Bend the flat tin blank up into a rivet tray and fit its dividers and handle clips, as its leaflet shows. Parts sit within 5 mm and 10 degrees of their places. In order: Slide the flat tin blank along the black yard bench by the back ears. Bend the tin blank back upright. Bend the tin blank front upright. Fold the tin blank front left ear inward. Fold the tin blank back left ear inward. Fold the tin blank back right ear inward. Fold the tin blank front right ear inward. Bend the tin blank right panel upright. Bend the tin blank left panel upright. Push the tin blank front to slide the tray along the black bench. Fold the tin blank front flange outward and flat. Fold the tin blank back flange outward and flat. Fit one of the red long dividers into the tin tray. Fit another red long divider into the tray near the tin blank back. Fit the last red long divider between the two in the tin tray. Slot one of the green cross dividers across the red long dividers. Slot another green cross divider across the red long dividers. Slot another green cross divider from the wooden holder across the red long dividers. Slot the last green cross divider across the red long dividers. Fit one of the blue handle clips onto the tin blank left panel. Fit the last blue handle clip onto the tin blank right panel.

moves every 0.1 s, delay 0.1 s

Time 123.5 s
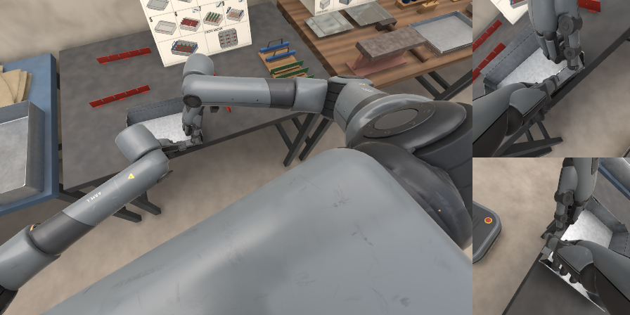C565 R479646352542589516414545475000t567596579i527581604m506583609r484579605e562585329 L448650316508595469526468409000t567405579i527419605m506422613r484421605e399590234

L499509502m500495500
Lm500494500
L499509502m500493500
Lm500491500
Lm500490500
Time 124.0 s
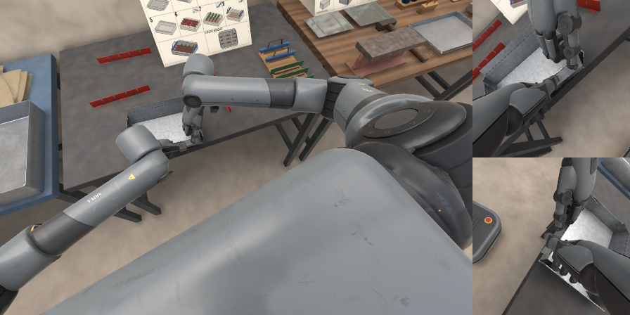C565 R479646352542589516414545476000t567596579i527581604m506583609r484579605e562585329 L449651316508595470526469409000t567405579i527419605m506420612r484421605e399590234

L498508503m500490500
Lm500491500
hold
L498508504m500493500
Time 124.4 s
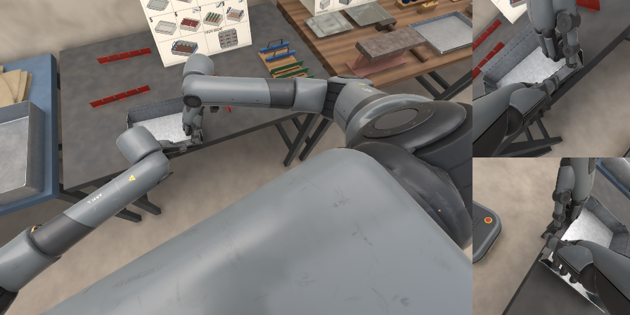C565 R479646352542589516414545476000t567596579i527581604m506583609r484579605e562585329 L449651315508595470526469409000t567405579i527419605m506416611r484421605e399590234

L498509504
L498510503m500493500
hold
hold
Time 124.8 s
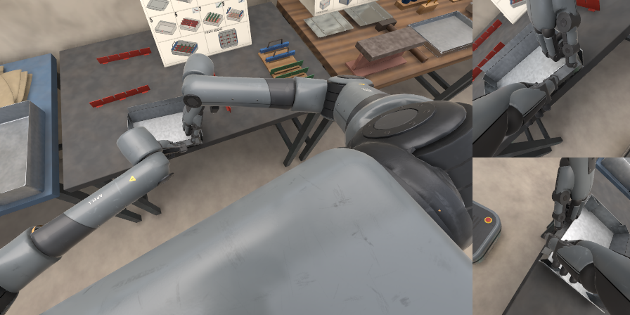C565 R479646352543589516414545476000t567596579i527581604m506583609r484579605e562585329 L449651315508595471527470409000t567405579i527419605m506415610r484421605e399590234

L498509504
hold
hold
L498509503m500494501
hold
hold
Lm500495502
hold
hold
hold
hold
hold
hold
Lm500495501
hold
hold
hold
Lm500496501
hold
hold
Rm500515507
hold
hold
hold
hold
hold
hold
hold
hold
hold
hold
hold
hold
hold
hold
hold
hold
hold
hold
hold
hold
hold
hold
hold
hold
Rm500516507
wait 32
L498504504
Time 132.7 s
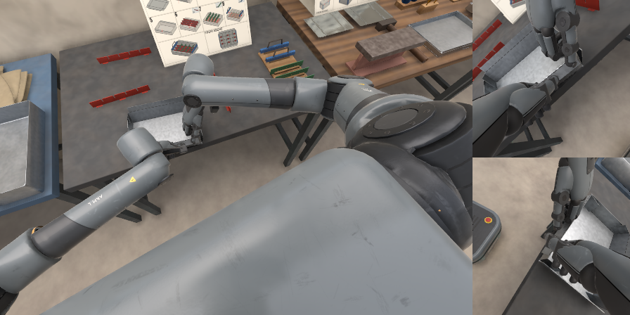C565 R479646352542589516414545476000t567596579i527581604m506583609r484579605e562585329 L449651315508595471527469409000t567405579i527419605m506416611r484421605e399590234

L498500505
L497497507
L497494507
L498493507e497494505
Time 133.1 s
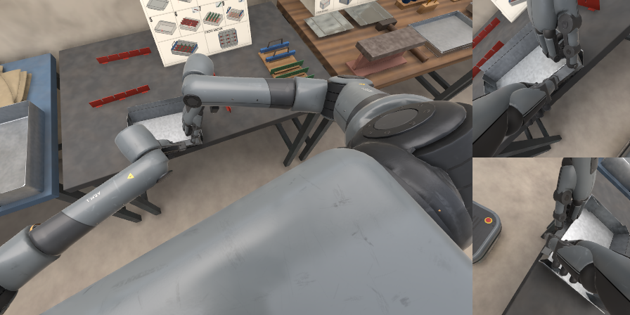C565 R479646352542589516414545475000t567596579i527581604m506582609r484579605e562585328 L448649315509594468526467409000t567405579i527419605m506415611r484421605e399590234

L498493507
L498493507m500495500
Rm500517507 L498494506
L499494506m500497500
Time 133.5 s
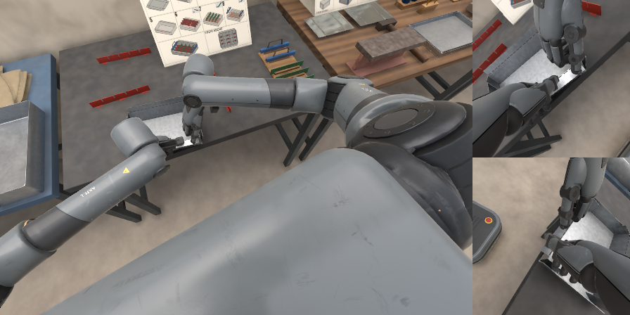C565 R479647352542589515414545475000t567596579i527581604m506582609r484579605e562585328 L448645316509594467526466410000t567405579i527419605m506412611r484421605e398588236

L499494505
L499493504m500500499
L499492504500500500500m500503499
R508516502m500518507 L498489506502501500500
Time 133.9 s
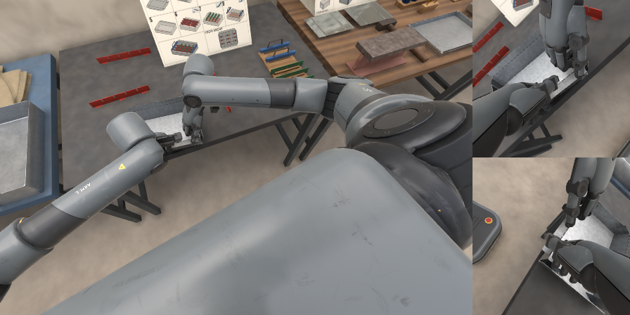C565 R479647351542589515414545475000t567596579i527581604m506582609r484579605e562585328 L448642316509594468526466410000t567405579i527419605m506412611r484421605e398587236

R506513501 L496486509506502500500m500503500
R504510501 L491483516511504501500
R503507500 L486482523514506502500
R501504500 L480489533516507502500
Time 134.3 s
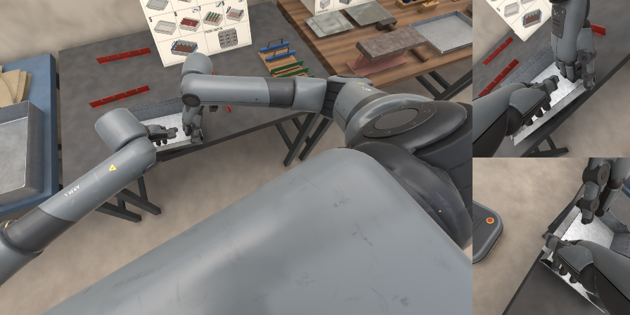C565 R479645351544588515415547475000t567596579i527581604m506585611r484579605e561584328 L444634322506598482521481404000t567405579i527419605m506415611r484421605e395584233

R499502500 L474498541517507502500
R497500499 L472503545517507501500e498496501
R497495499 L473504546517507501500e500498505
R498485500501500498500m500511501 L474505547517507502500
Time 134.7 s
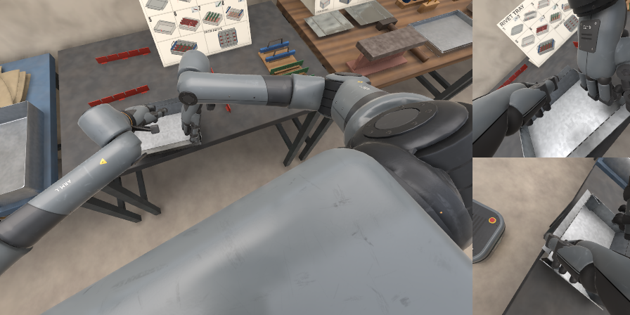C565 R479643350547587514416549475000t567596579i527581604m506593615r484579605e560583328 L433634341502600506511505401000t567405579i527419605m506415611r484421605e394583233

R500476504502499499500m500507500 L477506548518507502500
R498479521503499500500m500494499 L481506548518507502500
R494489538503498500500m500489498 L483506546516506502500
R491499546503498500500m500489497 L486505537512504501500
